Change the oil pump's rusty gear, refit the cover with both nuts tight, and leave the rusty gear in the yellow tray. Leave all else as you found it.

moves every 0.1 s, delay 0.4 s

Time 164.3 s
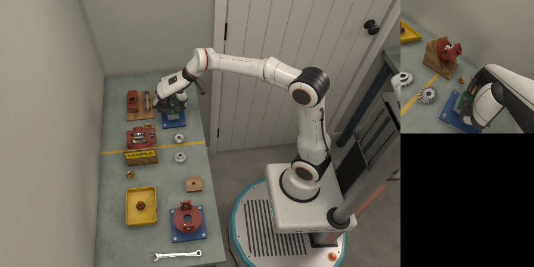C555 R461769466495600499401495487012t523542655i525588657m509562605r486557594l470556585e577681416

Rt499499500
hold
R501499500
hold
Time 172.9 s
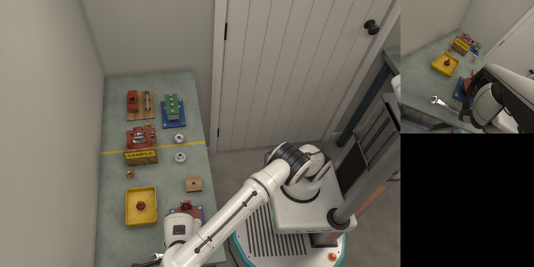C555 R472764323500600504497496600010t524544655i525590657m508561605r486557594l470556584e553701358

R501504501499500500500
hold
hold
hold
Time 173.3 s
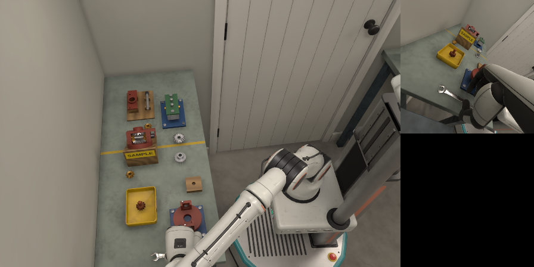C555 R472777321500600503497497600010t524544655i525590657m508561605r486557594l470556584e553702357

hold
R501499502
R501499503
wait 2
R500508501
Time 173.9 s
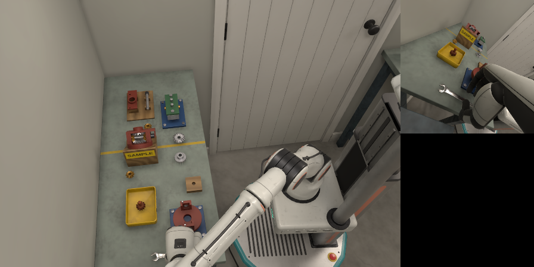C555 R472777321500600503497497600010t524544655i525590657m508561605r486557594l470556584e553702357

R500517501500499500500
R500521501
R500518501
R500515502
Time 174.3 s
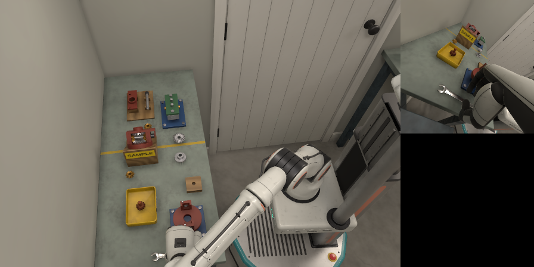C555 R472778322500600503497497600010t524544655i525590657m508561605r486557594l470556584e553702358

R501510502
R501506501
hold
Ri500502501
